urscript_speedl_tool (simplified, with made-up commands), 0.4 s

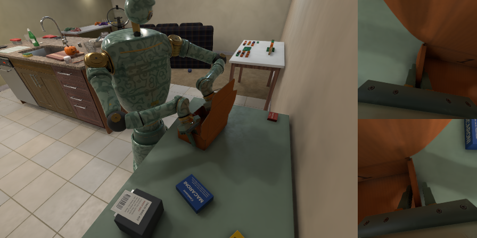R 55 610 608, 33 88 -34, -60 -8 -79, 26. L 210 600 800, 43 84 -33, -62 1 -79, 9. Base. Camera 638, -3 60 80, 100 5 0

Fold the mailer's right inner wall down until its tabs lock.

right: speedl(in_tool([0.012, -0.001, -0.023, 0.04, -0.12, -0.02]), a=5)
right: rq_move(195)
left: speedl(in_tool([0.018, -0.004, -0.012, 0.02, 0.01, -0.02]), a=5)
left: rq_move(255)
set_base([0.000, 0.000, 0.000])
